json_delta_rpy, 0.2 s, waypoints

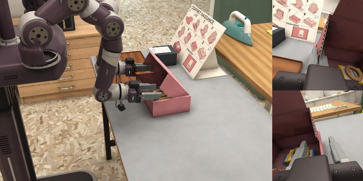R 483 -155 927, 99 1 -15, 1 -100 -1, 58. L 521 86 916, 99 3 -12, 4 -100 3, 6. Base. Camera 147 -1266 1632, 19 83 -52, 97 -23 -2

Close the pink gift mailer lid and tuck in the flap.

{"right": {"position": {"x": -4.0, "y": -22.0, "z": 21.7}, "rotation": {"roll": -4.7, "pitch": 3.1, "yaw": 7.9}}, "left": {"position": {"x": -0.2, "y": -0.3, "z": -0.9}, "rotation": {"roll": -0.4, "pitch": 0.8, "yaw": 0.4}, "grip": 0.00}, "base": {"forward": 0.2, "left": 0.9, "turn_left": 0.0}}
